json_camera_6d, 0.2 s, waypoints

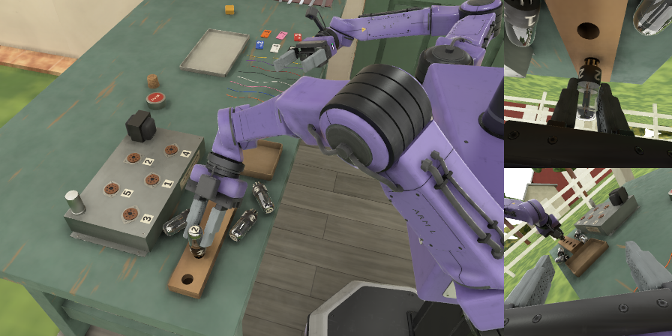R 103 -264 1050, -71 56 -44, -62 -20 76, 94. L -97 124 751, -35 93 9, 87 36 -35, 27. Camera 697, 0 -69 -72
{"right": {"position": [0.103, -0.264, 1.050], "rotation": [-0.337, -0.807, -0.484, -0.621, -0.195, 0.759], "gripper": 0.094}, "left": {"position": [-0.097, 0.124, 0.751], "rotation": [0.357, 0.045, 0.933, 0.867, 0.356, -0.349], "gripper": 0.027}}

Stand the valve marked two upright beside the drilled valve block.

{"right": {"position": [0.103, -0.264, 1.050], "rotation": [-0.337, -0.808, -0.484, -0.621, -0.195, 0.759], "gripper": 0.094}, "left": {"position": [-0.097, 0.132, 0.758], "rotation": [0.356, 0.045, 0.933, 0.867, 0.357, -0.348], "gripper": 0.017}}
